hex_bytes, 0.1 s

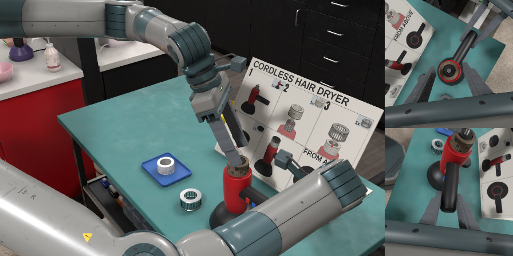R 156 645 690, -23 77 60, 80 -20 57, 34. L 85 551 788, 39 92 -11, -27 0 -96, 65. Base. Camera 770, -1 53 85, 100 3 0

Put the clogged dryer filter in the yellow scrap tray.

800800800800800800D067D47FB85A8008008007E9800800800
